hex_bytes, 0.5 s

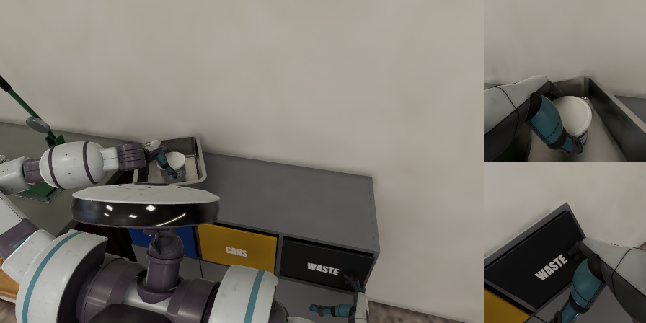R 282 960 538, -55 45 71, 80 1 61, 119, tips 21 -28 144, 30 144 145, 6 144 146. L -300 745 964, 37 89 29, 31 17 -93, 103, tips 26 1 153, 27 -129 153, 5 -116 155. Camera 1721, -1 61 79, 100 1 0

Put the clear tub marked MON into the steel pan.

8008008008008008000008008008008008008008008008007E781082E80080080040E800800800800800800800800800
